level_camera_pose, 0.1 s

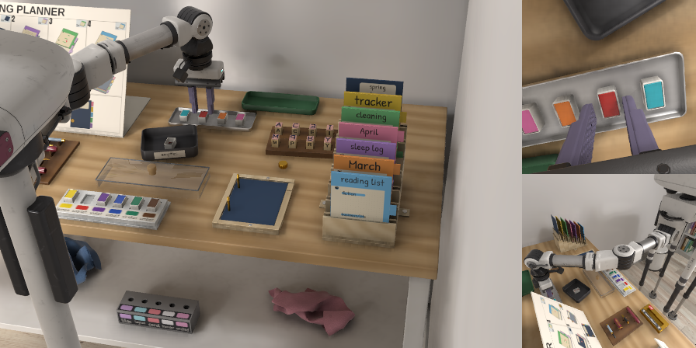R -180 936 1595, 0 100 0, -98 0 20, 29. Base. Camera 973, -2 58 81, 100 4 0
R455734649500600500402500520029 B500500500

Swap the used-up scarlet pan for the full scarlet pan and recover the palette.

R455737649
